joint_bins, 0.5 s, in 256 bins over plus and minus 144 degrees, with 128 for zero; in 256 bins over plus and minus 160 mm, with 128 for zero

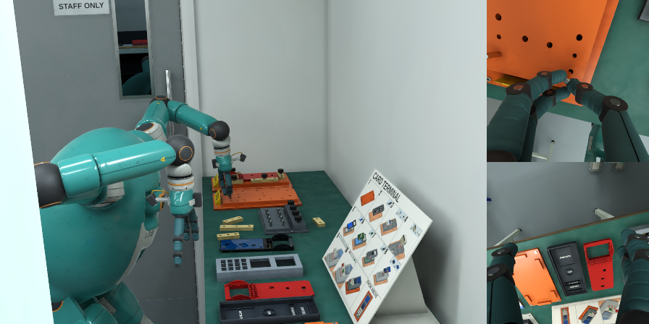R joints 121 120 -79 134 114 -93 -49, 326 -368 171, 0 1 -100, 0 100 1, 126, tips 0 -75 146, 12 74 147, -12 74 147. L joints 128 127 -110 142 -95 80 -29, 311 418 60, 7 12 -99, 36 -93 -8, 0, tips 0 7 145, 12 -10 147, -12 -4 145. Torso joints 384. Base. Camera 640 -1674 720, -12 96 -25, 99 12 -4

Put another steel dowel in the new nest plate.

128 128 128 128 128 128 128 255 128 128 128 128 128 128 128 128 128 127 126 128 129 126 128 125 0 128 128 128 128 128 128 128 128 128 128 128 128 128
